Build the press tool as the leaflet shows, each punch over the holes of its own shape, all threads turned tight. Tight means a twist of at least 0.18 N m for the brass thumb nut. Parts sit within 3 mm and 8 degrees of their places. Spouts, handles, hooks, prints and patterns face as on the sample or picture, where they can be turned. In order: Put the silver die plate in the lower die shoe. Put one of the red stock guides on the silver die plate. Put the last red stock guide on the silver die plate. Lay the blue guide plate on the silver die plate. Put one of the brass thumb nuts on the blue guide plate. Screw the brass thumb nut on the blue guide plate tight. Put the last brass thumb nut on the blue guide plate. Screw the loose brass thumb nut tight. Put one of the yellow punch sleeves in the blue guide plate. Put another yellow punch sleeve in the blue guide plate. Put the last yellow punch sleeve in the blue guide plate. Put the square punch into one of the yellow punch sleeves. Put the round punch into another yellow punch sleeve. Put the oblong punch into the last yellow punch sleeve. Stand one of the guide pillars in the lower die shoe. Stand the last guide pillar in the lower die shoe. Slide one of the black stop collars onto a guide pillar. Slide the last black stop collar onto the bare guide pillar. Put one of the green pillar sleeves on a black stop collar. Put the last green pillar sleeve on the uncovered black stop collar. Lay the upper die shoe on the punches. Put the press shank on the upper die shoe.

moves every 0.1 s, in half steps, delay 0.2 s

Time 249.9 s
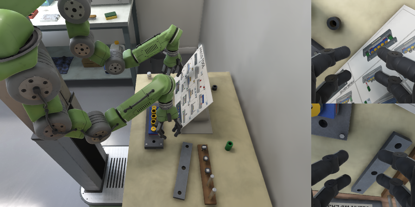C551 R507699366507595469598500522036t519474647i518527647m482526646r482475646e435654349 L512691457500600500576500565033t519525647i518476646m482476647r482524646e440652443

R580512416504514499500
R580512416502514498500
R580512416502514498500
R578512418504514499500
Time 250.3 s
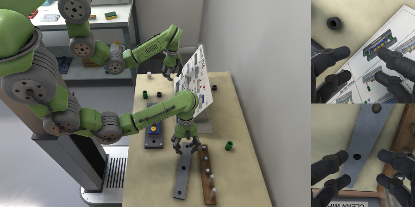C551 R524702348503596472599500511036t519474647i518527647m482526647r482475646e446653347 L512691457500600500576500565033t519525647i518476646m482476647r482524646e440652443

R568512426502512498500
R556510441502508498500
R538506459502506498500
R522504475500504498500
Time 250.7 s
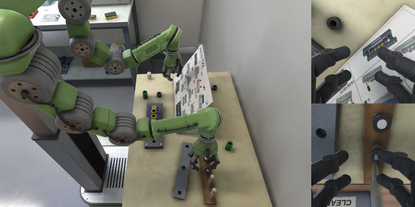C551 R542705330499597474600501500036t519474647i518527647m482526647r482475646e465646342 L512691457500600500576500565033t519525647i518476646m482476647r482524646e440652443

R510500489
hold
hold
hold
